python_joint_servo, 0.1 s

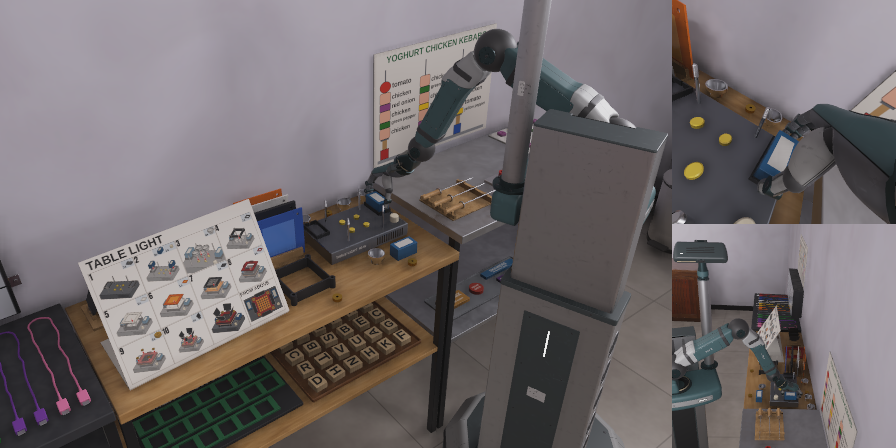R joints -89 56 99 -14 25, 43 618 77, -25 10 -96, 36 93 0, 71, tips 15 2 124, 20 88 125, 3 88 125. Torso joints 733. Base. Camera -1316 -267 1033, 67 51 -54, 59 -80 -3
arm.servo_j([-1.553, 0.970, 1.728, -0.251, 0.438])
arm.gripper.move(0.071)
arm.move_thumb(0.015, 0.002, 0.124)
arm.move_index(0.020, 0.088, 0.125)
arm.move_middle(0.003, 0.088, 0.125)
torso.move(0.733)
base.move(0.000, 0.000, 0.000)

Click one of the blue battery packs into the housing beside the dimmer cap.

arm.servo_j([-1.553, 0.970, 1.727, -0.249, 0.438])
arm.gripper.move(0.095)
arm.move_thumb(0.015, -0.007, 0.124)
arm.move_index(0.021, 0.102, 0.125)
arm.move_middle(0.004, 0.101, 0.125)
